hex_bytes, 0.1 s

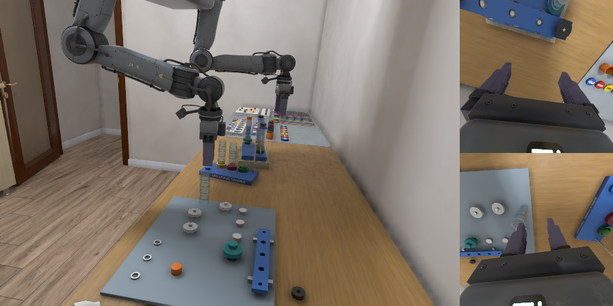R -46 288 806, 0 100 0, 2 0 100, 42. L 243 206 1286, 0 100 0, -2 0 100, 94. Base. Camera 428, 2 31 95, 100 -6 0

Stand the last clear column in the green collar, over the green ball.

8177748118058018198DF800800800800800800000800800800
